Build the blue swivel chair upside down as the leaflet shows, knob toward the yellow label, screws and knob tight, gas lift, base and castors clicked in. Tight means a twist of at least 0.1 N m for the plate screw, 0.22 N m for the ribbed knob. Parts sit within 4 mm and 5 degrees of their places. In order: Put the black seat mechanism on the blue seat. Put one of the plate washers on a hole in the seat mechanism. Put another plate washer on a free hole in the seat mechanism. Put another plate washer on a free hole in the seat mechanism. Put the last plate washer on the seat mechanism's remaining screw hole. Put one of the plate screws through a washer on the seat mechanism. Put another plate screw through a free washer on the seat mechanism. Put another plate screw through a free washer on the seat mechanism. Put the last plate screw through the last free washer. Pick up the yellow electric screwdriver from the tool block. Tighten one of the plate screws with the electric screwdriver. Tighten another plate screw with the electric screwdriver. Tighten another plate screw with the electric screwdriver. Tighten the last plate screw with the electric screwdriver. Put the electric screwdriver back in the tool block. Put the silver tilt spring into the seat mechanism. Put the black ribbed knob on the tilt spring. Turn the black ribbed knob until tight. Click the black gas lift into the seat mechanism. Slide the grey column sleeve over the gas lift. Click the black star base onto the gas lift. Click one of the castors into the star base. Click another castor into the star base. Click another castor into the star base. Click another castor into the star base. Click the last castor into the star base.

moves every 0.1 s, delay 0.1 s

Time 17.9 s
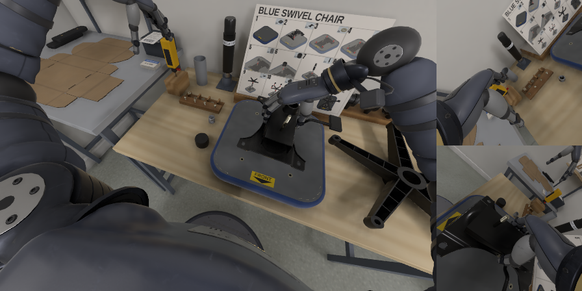C557 R548581321500600500405500532072t515505625i521592626m504592626r488587622l473589609e618570265 L452550372500600500435500424096t515512623i521394624m504394625r487393622l472396602e389548310 E521557

R501509497
R501511497502500499500
R501511498502500498500
R501508498
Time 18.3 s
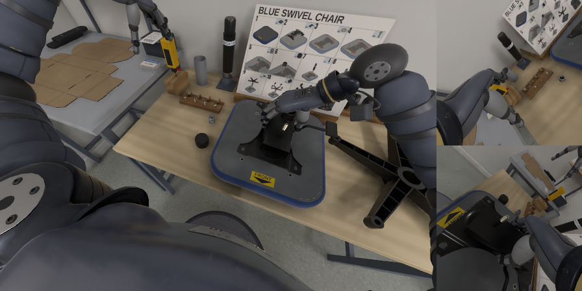C557 R548587321502600502405501532072t515505625i521592626m504592626r488587622l473589609e619573263 L452550372500600500435500424096t515512623i521394624m504394625r487393622l472396602e389548310 E521557

R500504498
hold
R499496499
hold
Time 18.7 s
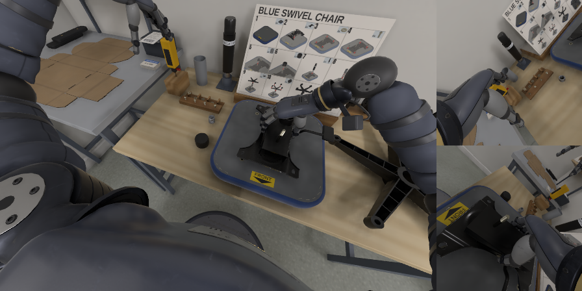C557 R549591320503600503405502532072t515505625i521592626m504592626r488587622l473589609e620575261 L452550372500600500435500424096t515512623i521394624m504394625r487393622l472396602e389548310 E521557

hold
R500495499
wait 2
R499497499
R499500500500499499500
